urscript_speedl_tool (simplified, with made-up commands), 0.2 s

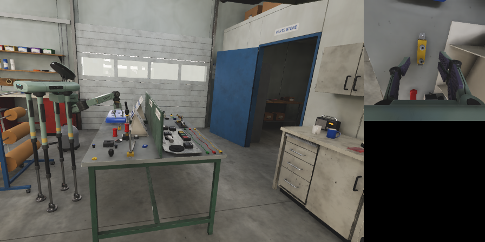R -676 490 2103, 13 99 0, 93 -12 33, 66. Base. Camera 629, 1 23 97, 100 -6 0

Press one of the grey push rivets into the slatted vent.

speedl(in_tool([-0.162, -0.011, 0.113, 0.44, 0.18, -0.01]), a=5)
rq_move(114)
set_base([0.000, 0.000, 0.00])
